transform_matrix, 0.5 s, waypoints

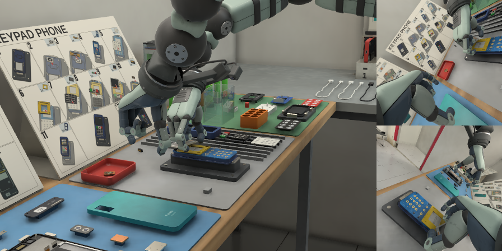R 476 61 39, -18 1 -98, 0 100 1, 31, tips 13 9 91, 13 70 92, 5 37 62, -8 34 55. L 475 237 96, 1 0 -100, -94 34 -1, 40, tips 12 -3 98, 13 -75 99, 5 -36 62, -8 -34 55. Base. Camera 62 909 354, 43 -86 -28, -90 -44 -2
right matrix: -0.983 0.002 -0.184 0.476 0.001 1.000 0.006 0.061 0.184 0.006 -0.983 0.039; gripper: 0.031; thumb: 0.013 0.009 0.091; index: 0.013 0.070 0.092; middle: 0.005 0.037 0.062; ring: -0.008 0.034 0.055
left matrix: -0.339 -0.941 0.010 0.475 -0.941 0.339 0.005 0.237 -0.008 -0.008 -1.000 0.096; gripper: 0.040; thumb: 0.012 -0.003 0.098; index: 0.013 -0.075 0.099; middle: 0.005 -0.036 0.062; ring: -0.008 -0.034 0.055
base: 0.000 0.000 0.000

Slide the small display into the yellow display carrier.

right matrix: -0.988 -0.006 -0.153 0.499 -0.007 1.000 0.002 0.001 0.153 0.003 -0.988 0.060; gripper: 0.034; thumb: 0.013 0.007 0.093; index: 0.013 0.072 0.094
left index: 0.013 -0.076 0.099; ring: -0.008 -0.034 0.056
